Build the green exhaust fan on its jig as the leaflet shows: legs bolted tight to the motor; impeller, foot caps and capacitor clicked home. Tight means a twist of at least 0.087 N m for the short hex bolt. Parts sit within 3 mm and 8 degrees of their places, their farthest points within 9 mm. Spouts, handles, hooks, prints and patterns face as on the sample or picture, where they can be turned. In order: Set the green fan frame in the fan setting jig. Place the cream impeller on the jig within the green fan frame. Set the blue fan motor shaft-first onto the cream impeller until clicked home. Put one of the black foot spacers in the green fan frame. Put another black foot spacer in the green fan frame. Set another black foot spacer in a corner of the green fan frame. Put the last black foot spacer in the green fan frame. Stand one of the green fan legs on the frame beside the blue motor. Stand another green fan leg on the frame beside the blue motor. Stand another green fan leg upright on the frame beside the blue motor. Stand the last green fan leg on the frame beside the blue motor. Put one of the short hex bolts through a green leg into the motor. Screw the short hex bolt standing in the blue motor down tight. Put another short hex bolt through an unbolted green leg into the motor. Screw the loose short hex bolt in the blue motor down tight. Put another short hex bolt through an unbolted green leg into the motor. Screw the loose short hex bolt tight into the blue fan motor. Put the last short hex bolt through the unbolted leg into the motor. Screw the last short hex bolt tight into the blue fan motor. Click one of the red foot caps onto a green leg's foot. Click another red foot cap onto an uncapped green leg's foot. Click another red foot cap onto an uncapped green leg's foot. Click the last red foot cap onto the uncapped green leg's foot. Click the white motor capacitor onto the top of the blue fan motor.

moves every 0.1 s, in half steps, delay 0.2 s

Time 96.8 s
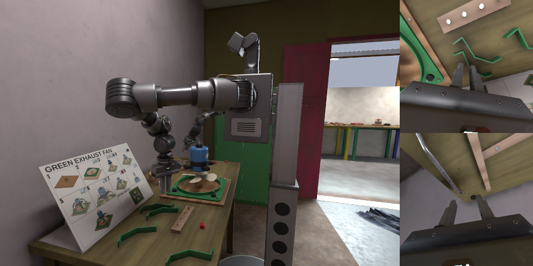C508 R466594643455585527450501413046e550503639 L462596452500600500425500434015e439496404

hold
hold
hold
hold
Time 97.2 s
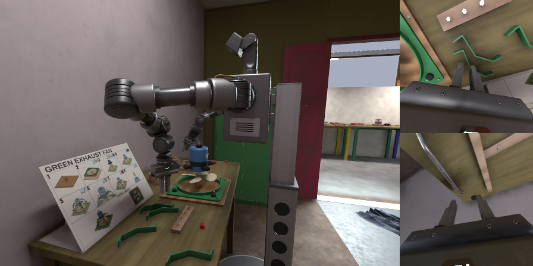C508 R466594644455585527450501413046e550503639 L461596452500600500424500435015e439496405

R478506507 B500500500
R457510514
R431516520
R412522526
